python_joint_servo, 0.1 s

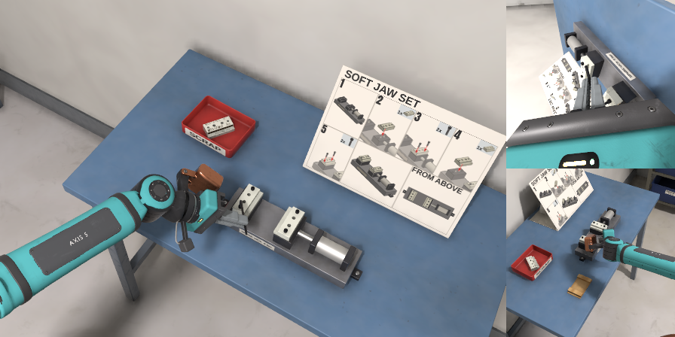R joints 8 -11 119 -65 42 -8, 644 -218 130, 52 -69 -51, -34 38 -86, 4. Camera 124 -525 1240, 49 27 -83, 55 -83 5
arm.servo_j([0.138, -0.189, 2.076, -1.128, 0.737, -0.142])
arm.gripper.move(0.004)

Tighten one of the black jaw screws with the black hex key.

arm.servo_j([0.081, -0.158, 2.046, -1.133, 0.922, -0.024])
arm.gripper.move(0.000)
